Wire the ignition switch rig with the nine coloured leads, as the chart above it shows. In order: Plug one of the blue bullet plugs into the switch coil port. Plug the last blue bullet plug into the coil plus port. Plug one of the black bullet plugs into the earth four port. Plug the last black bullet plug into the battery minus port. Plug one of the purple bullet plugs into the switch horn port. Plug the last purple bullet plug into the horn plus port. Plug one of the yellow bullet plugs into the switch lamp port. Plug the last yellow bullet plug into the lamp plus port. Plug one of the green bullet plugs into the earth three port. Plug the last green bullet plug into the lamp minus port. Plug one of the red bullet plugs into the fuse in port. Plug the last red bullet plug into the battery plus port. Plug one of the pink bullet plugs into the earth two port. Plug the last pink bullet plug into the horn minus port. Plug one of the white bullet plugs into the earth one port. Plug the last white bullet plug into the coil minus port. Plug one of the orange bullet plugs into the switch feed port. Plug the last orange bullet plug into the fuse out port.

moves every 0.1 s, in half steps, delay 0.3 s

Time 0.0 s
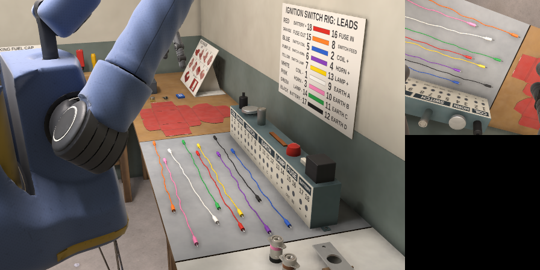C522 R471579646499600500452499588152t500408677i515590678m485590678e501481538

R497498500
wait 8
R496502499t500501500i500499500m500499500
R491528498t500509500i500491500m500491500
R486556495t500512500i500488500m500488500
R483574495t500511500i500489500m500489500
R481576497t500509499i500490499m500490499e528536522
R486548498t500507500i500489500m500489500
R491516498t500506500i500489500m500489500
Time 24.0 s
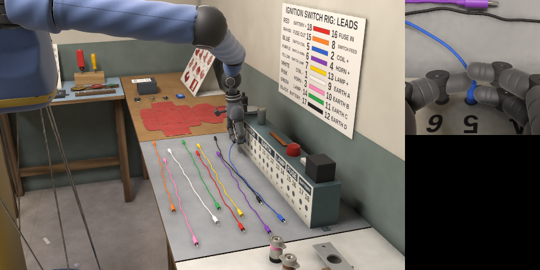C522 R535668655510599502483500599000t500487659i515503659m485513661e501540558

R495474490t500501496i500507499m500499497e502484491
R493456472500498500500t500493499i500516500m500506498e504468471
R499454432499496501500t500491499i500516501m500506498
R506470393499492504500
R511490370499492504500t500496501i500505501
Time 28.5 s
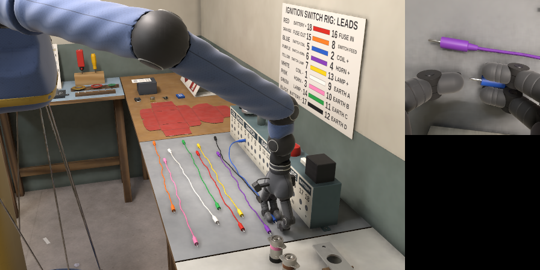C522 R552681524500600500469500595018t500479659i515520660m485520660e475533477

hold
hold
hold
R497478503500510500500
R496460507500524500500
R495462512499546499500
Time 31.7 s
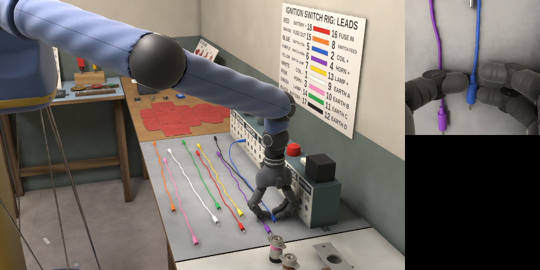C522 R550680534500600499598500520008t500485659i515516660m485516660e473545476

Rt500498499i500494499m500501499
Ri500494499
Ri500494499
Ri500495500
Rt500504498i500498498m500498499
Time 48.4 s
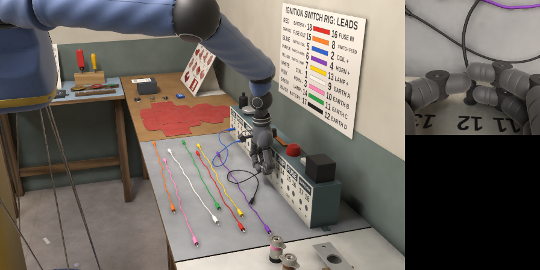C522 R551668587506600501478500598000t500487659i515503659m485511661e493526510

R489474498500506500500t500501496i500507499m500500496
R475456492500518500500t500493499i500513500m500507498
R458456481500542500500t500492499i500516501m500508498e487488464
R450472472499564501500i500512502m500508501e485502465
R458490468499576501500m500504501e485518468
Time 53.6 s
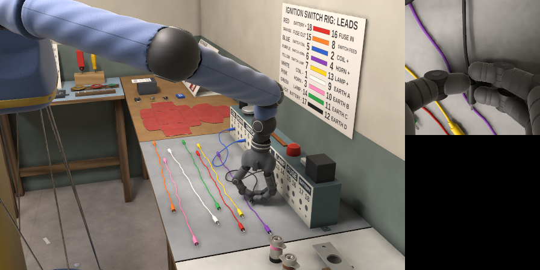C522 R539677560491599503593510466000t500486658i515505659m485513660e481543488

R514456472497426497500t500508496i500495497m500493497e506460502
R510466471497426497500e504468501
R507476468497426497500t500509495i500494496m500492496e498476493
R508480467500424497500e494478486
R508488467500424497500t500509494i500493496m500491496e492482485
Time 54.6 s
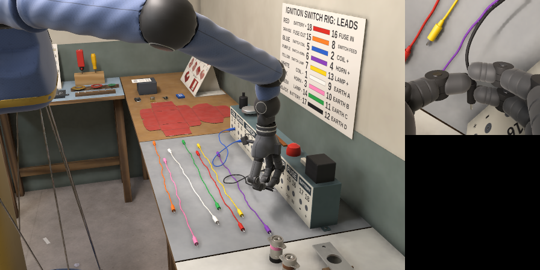C522 R546661545500600494561505579000t500487659i515504659m485513660e479525482

R513502464503428497500e488492481
R523512465503436497500e498496493
R534522468503448500500t500514491i500491494m500488494
R538526478503466500500
R536520489501482499500i500490494m500487494
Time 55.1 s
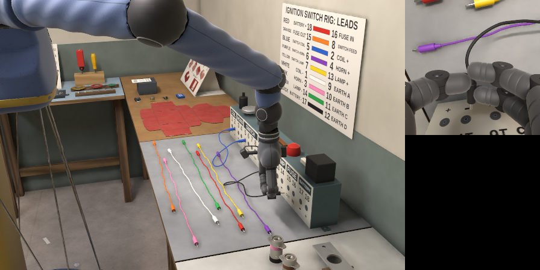C522 R549662535506600498498502600000t500487659i515504659m485513660e475521475

R520512496
Rt500515490i500489493m500486493
R497494500500500497500
R497494500t500517489i500488493m500485492
hold
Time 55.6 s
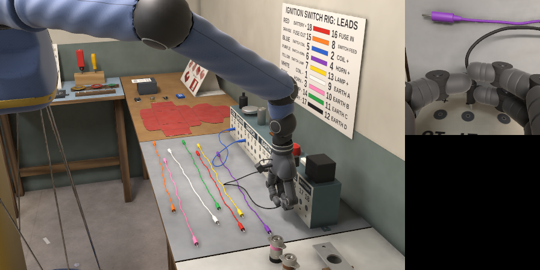C522 R558668531505600501476500597000t500487659i515503659m485512661e477523478

hold
R504498504500502503500t500518488i500487492m500484491
R512498505499506504500
R513496503
R510496504
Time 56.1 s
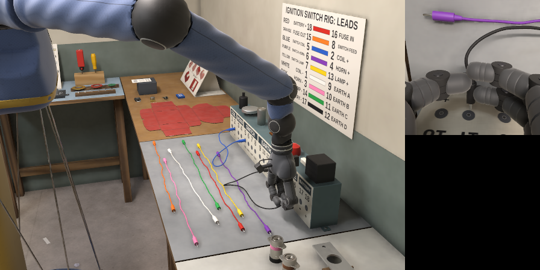C522 R558668531506600501476500597000t500487659i515503660m485512661e476523477

R509496502
R509496505
R504496504
hold
Rt500519487i500487491m500483491
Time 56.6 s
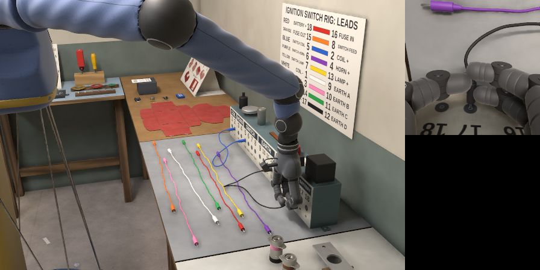C522 R561668531504600501478500598000t500487660i515502660m485512661e479524481

hold
hold
R510494504
R517494505
R520494507
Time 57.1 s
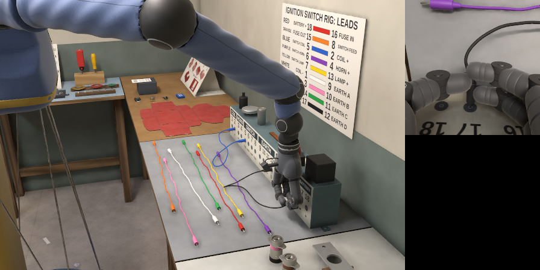C522 R561668532504600501478500598000t500487660i515503660m485512661e479524482

R522494509
R520494507
R513494506
R504494504e505500507
R496494502e504498501
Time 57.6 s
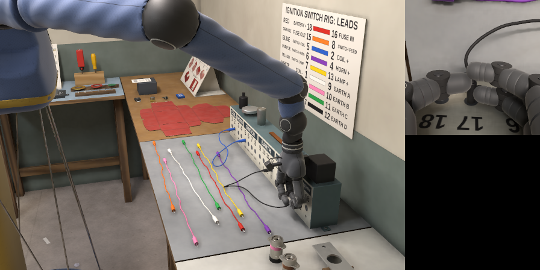C522 R564668532504600500478500598000t500488660i515503660m485512661e481525484

hold
R496496502
hold
hold
Rt500517488i500489492m500485491
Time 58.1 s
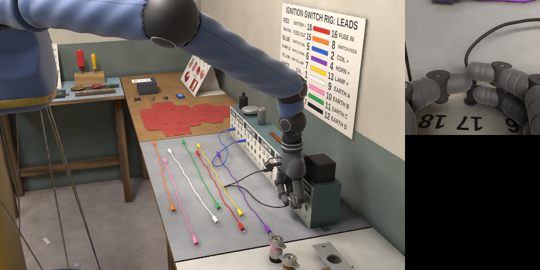C522 R564668532504600500478501598000t500487660i515503660m485512661e481523484

R497492503500502500500t500507494i500500497m500494495
R486472498500508500500t500496498i500512500m500504498
R471454493500518500500t500492499i500516500m500508499
R451456483500542500500t500491499i500516501m500508499
R439474478499564501500t500494501i500509501m500506501
R448492478500576503500t500498500m500502500e477514469
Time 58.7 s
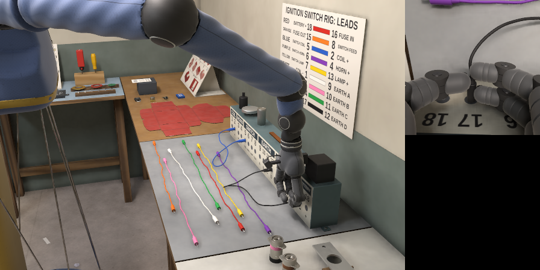C522 R562665532504600500482500598001t500486658i515508659m485513660e480523482

R466498484500578503500e488516484
R479502487500580503500e490518491
R485502487501580501500e492520491
R486504485501580501500
R482512484501578501500
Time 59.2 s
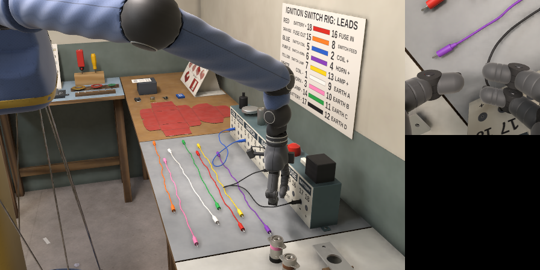C522 R551661527503600498542500591018t500479659i515520660m485520660e472522472

R479522481503574500500
R472540478503568500500
R472546480500546500500e491528492
R475540489500524500500
R484522497
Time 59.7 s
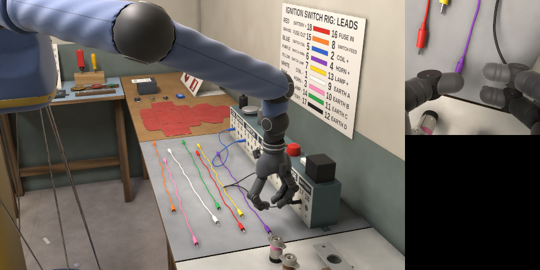C522 R547666522500600499591500541018t500479659i515520660m485520660e468528467

R491506498
hold
hold
R499514504500504500500
R500530508500506500500
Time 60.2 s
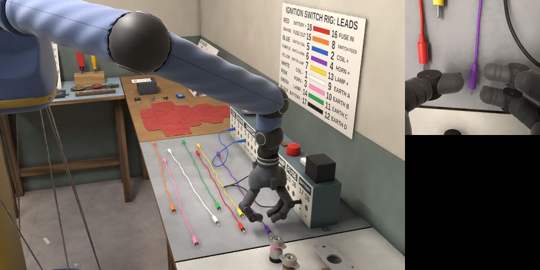C522 R543673519500600500597500525018t500479659i515520660m485520660e466533465

R500534508500504500500
R500526506t500505500i500496500m500496500
R499514501t500506500i500495500m500495500
Ri500495500m500495500
Rt500504500i500495500m500495500
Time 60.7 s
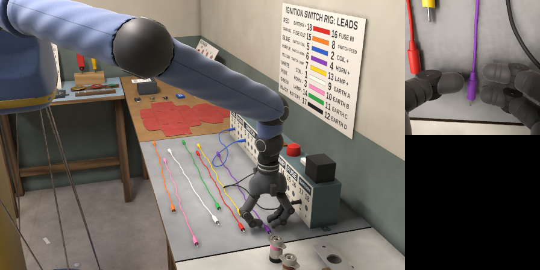C522 R544679520499600500598501522018t500479659i515520660m485520660e468536467

Rt500503500i500495500m500495500
Rt500499500i500495500m500495500
Ri500495500m500501500
Ri500494499
Ri500494499
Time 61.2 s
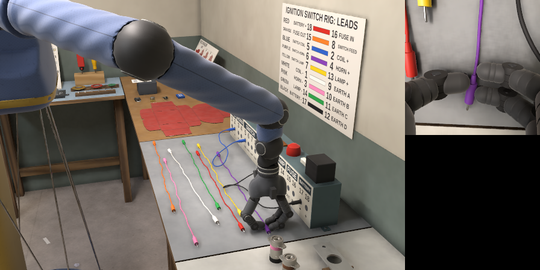C522 R544681520500600500598500522005t500486659i515513660m485513661e468537468

Ri500494500
Ri500495500
Rt500504499i500498499m500497499
Rt500508496i500496497m500493497
Rt500510495i500495496m500492496
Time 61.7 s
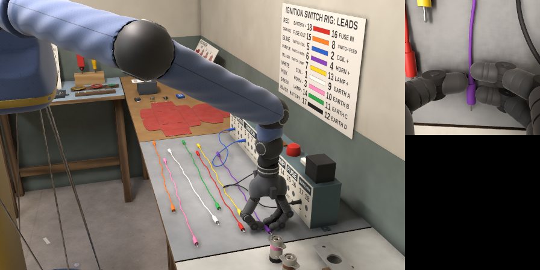C522 R544681520500600500598500522004t500483659i515506660m485515661e468537468

R496492502m500492496
R492470500t500508496
R479446500500494497500t500509495i500493496m500491496e486474480
R446434498500482497500t500511494i500492495m500489495
R411436501500470497500t500512493i500491495
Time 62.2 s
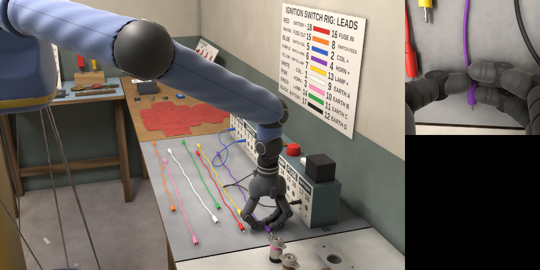C522 R543680520500600500598500522000t500487658i515505660m485513660e468537468

R394448523501460496500t500513492i500490494m500488494
R396458554501454496500t500515491i500489493m500486493
R409476585501454496500t500516489i500488492m500485492e493494493
R424490604501454499500t500517489i500487492m500484492e518498516
R433496612501456499500e528506525
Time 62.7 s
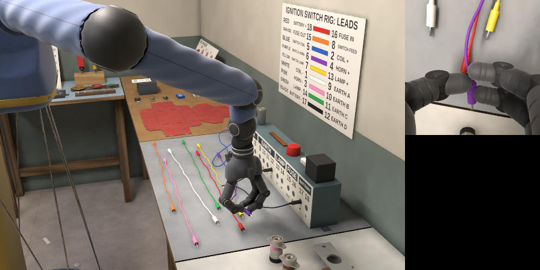C522 R525665523504600501589496545000t500487658i515504659m485513660e456529455

R436496614503456497500e533510532
R440496615504456496500m500485492e539508540
R446496618505458497500t500514491i500490494m500487493e545508548
R453496622504458498500t500515490i500489493m500486492e553510558
R465496624504458498500t500514491i500490494m500487493e556512566
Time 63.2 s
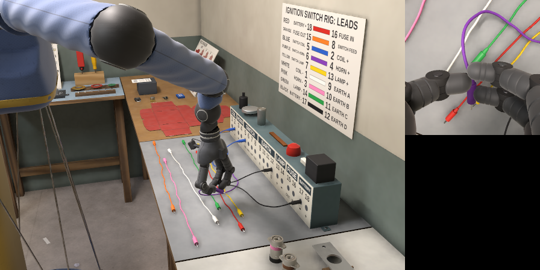C522 R506663550508600504564492577000t500487659i515503659m485512660e460529458

R475496628504460498500e558516573
R483498627505462497500t500515491e556516579
R491498628505462497500e556512587
R502494627504464498500t500516490i500489493m500486493e555510592
R519494624504468498500e549512592
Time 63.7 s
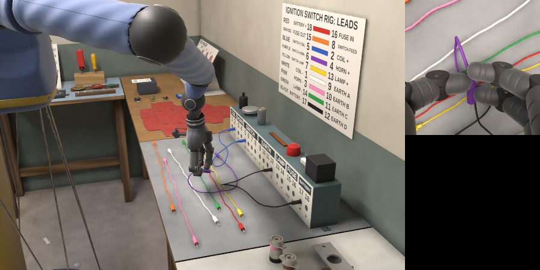C522 R497663583508599510530488595000t500487659i515503660m485512660e475531476

R538494620506470500500m500485492e544508592
R559494611504476498500t500514491i500490494m500486493e539504591
R573494602504480498500t500516490i500488493m500485492e535500590
R582494594503484500500t500517488i500487491m500484491e531500589
R585496589503486500500t500518488i500486491m500483491e526502588
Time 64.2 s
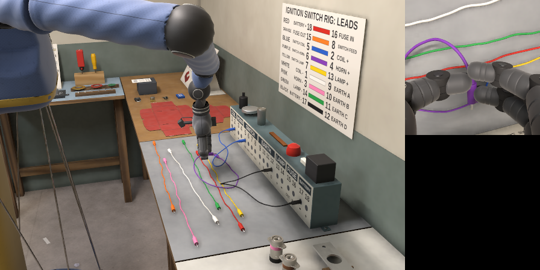C522 R502662616505599516500484599000t500488659i515503660m485513661e490533502

R577508579503486497500e520510580
R566522564503484497500e514520569
R551528545503486497500e509522553
R537524528503490497500e505520537
R519512512e501514514
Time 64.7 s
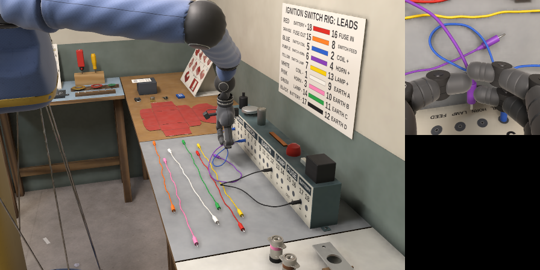C522 R523664639502598518485482597000t500488659i515503660m485512661e498533526

R504502504e500506506
R500496500501500499500t500516489i500489492m500485492
Rt500514491i500490494m500487493
hold
hold
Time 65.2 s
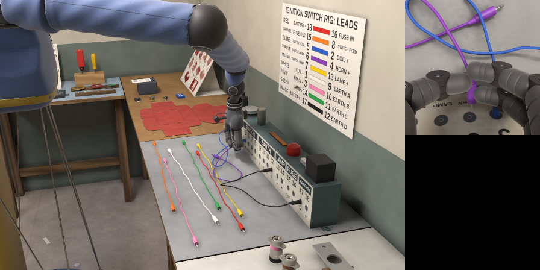C522 R530668644502598519479481596000t500488659i515503660m485512661e499536535

hold
hold
R503496503499504501500
R509496502500508503500
R510496504
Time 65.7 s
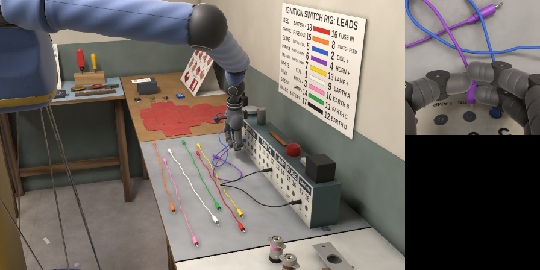C522 R531668644502598520479481596000t500487659i515503660m485512661e499536535

R511498502
R512496505
R512496505
R513496506
R517496505i500490493m500486493
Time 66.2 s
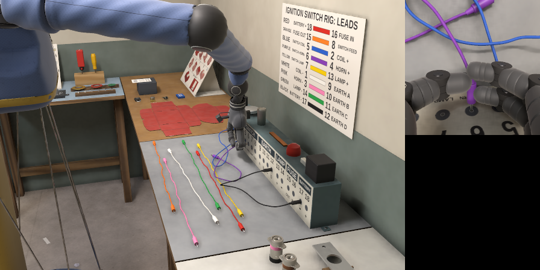C522 R534668645501598520483481597000t500487659i515503660m485512661e499537536

R520496504t500516489i500489492m500485492
R522496506t500518488i500488491m500483491
Rt500519487i500487491m500483490
hold
R501496501
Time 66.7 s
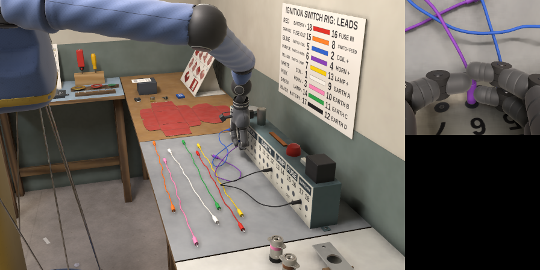C522 R537668645501598520482481597000t500487659i515503660m485512661e500537537

R494496500
hold
hold
R494496500t500517488m500484491
Rt500514491i500490494m500486493
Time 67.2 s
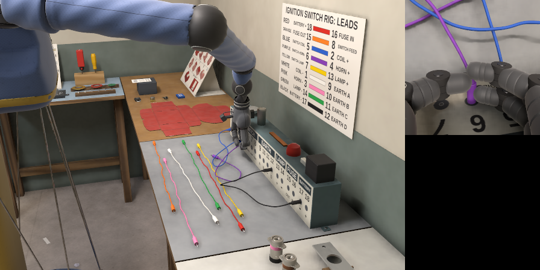C522 R537668646501598520482481597000t500488660i515503660m485512661e500537538

Rt500515490i500490493
Rt500516489i500488492m500485491
Rt500514490i500491493m500487492
R497498500t500506495i500501497m500495496
R492486500497496500500t500495498i500512499m500504498
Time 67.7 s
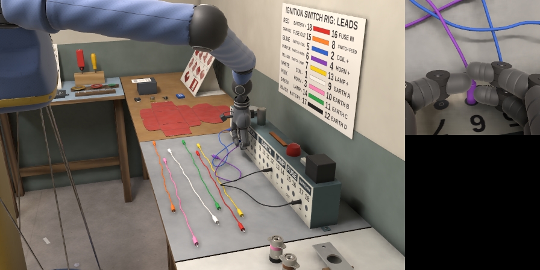C522 R537668646501598520482481597000t500487660i515503660m485512661e500537537

R480464498497488500500t500492499i500512499m500507499
R464456498497470500500t500491499i500516500m500508499e504462501
R452468494494446500500i500510501m500506500e505456512
R449484497493428499500t500498500i500505501m500502500e507460531
R456492501493422499500
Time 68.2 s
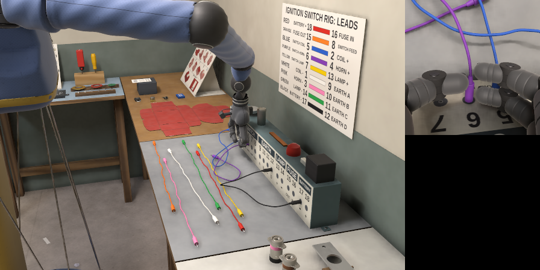C522 R533663645499598519472482594013t500481658i515515659m485518660e500532537

R465496503493422499500
R469498505491422498500
R473498506493420496500e508466560
R476498506494420495500e503462559
R479498505495422493500e503464551
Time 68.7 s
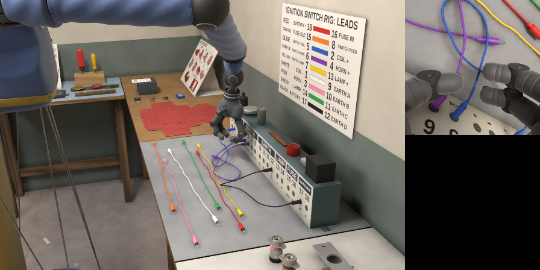C522 R523661645492599511422487561019t500479658i515520660m485520660e501524543

R476500506497422495500e500468551
R476504506497422495500
R476508506498422493500
R471514506501424493500e500512516
R461526505501426493500e500526508
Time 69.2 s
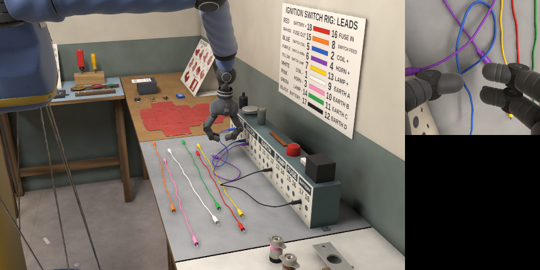C522 R517662646494600501401494486019t500479658i515520660m485520660e502512559

R458536502501440496500e502532504
R462536504500462497500e503544500
R470530503501480499500e502548491
R482516502e502528494
Re500506497
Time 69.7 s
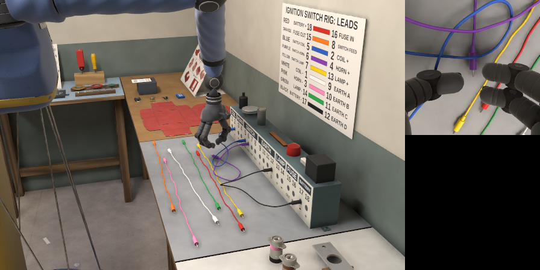C522 R509668647499600499423499436019t500479658i515520660m485520660e502514562

hold
hold
R503516503498502509500
R506534505497504516500
R510538504497502513500
R515528498
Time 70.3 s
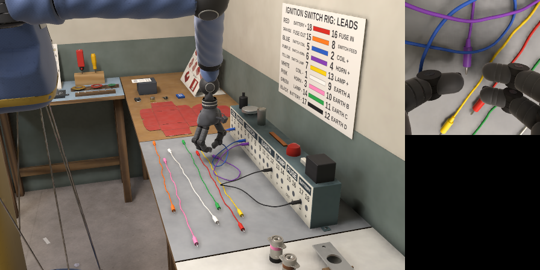C522 R506672647500600500427500432019t500479658i515520660m485520660e502520561

R518516486
R520504478
R520498475
R519500479
R511500488
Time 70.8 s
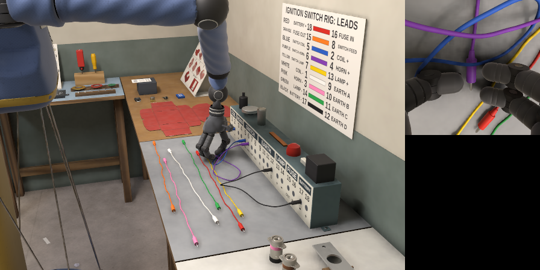C522 R510680646492600498426492433019t500479658i515520660m485520660e502526564

R503498497
hold
hold
Rt500501501
hold
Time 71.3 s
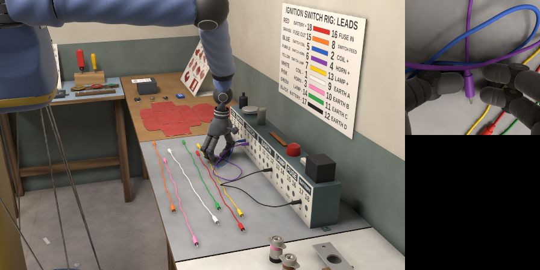C522 R514681642492600498426493433018t500479658i515520660m485520660e502526561

hold
R504496498501490501500
R508496497503478503500
R511496497503478503500
R511500497500484503500t500499499e499514499
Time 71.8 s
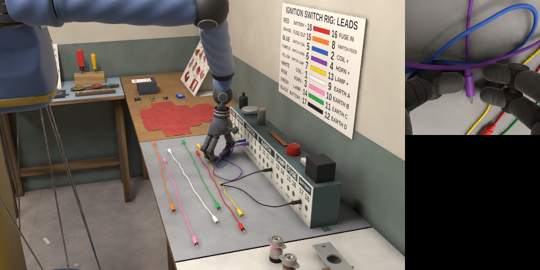C522 R514680642492600498426493433018t500479659i515520660m485520660e502526561

hold
R503500500500498500500
Rt500498500
hold
hold
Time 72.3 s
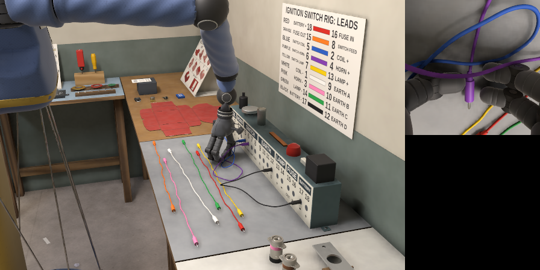C522 R516681640491600498438493422017t500480658i515520660m485520660e502526560

Rt500498501
hold
R501496501503500505500t500498501
R504496501506498508500t500502501i500497500m500497500
R504496501505498507500t500504500i500495500m500495500
Rt500504500
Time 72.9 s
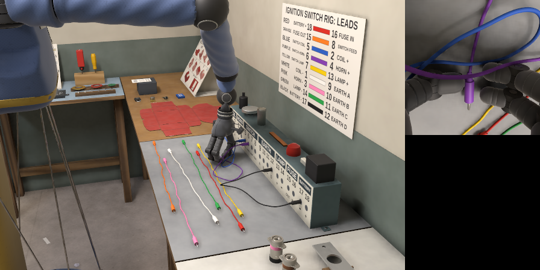C522 R517681640491600498438493422018t500480658i515520660m485520660e502526560

Rt500504500i500495500m500495500
R500498503t500499500i500495500m500495500
Rt500498500i500495500m500500501
Ri500495500m500501500
Ri500495500
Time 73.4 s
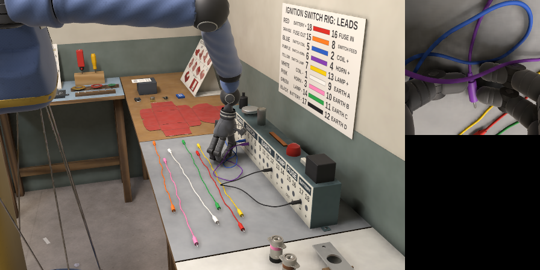C522 R517680640487599501439493421009t500484659i515516660m485515660e502527558

Ri500495500
Ri500495500
Ri500495500
Ri500495500
Rt500501500i500498500
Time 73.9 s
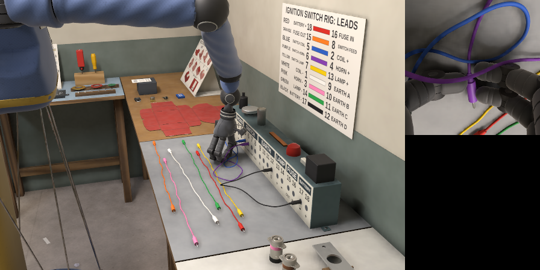C522 R517680640487599501439493421007t500483658i515510660m485515660e502527558

Rt500504499i500498499m500497499
R499496504
R484490515m500496499
R469480529t500503499i500498499
R458474541500508500500
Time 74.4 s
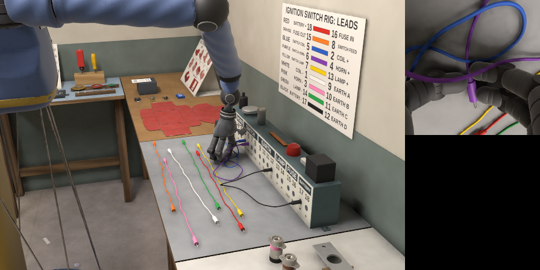C522 R517680640487599501439493421005t500483659i515506660m485515660e502527558

R454472542500518500500t500504498i500497498m500496498
R462466536500540500500i500496498
R475456526501562499500t500505498m500495498e500504470
R484454521501572499500t500505497i500495498
R488456519501574499500t500506497m500495498
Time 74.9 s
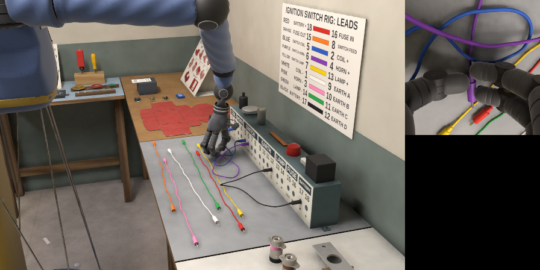C522 R510676647487599502434493425002t500485659i515506660m485514660e502526560

R493464520500576497500t500507496i500494497m500494497
R501470520500576497500
R507478519500574497500t500508496i500493496m500493497e498520487
R511484518500574497500e498518493
R514488518498576496500t500509495m500492496e499520504
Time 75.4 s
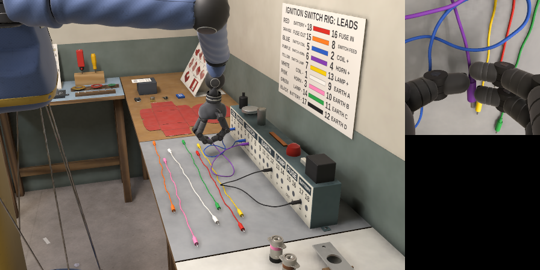C522 R507665653493599509402495478001t500485659i515505660m485513660e502528551

R517490517498576496500i500492496e499520510
R519494517498574496500t500510494i500492495m500492496
R524496518499574499500i500491495m500491496
R525498520499574499500
R525502520497574497500t500512493m500490495
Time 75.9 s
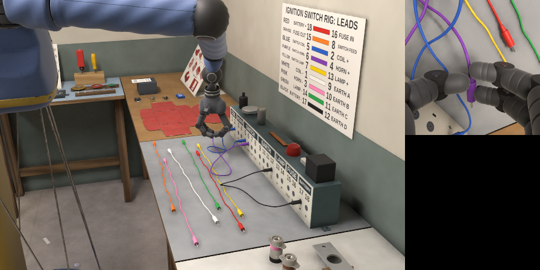C522 R511662658502599511411497546001t500486659i515505660m485513660e501533550

R531510522497568497500e497524546
R535520523497560497500t500513492i500490494m500490494
R538526520497542497500
R534524516499522499500t500514492i500489494m500489494
R523514510500508497500t500514491i500489493m500488494
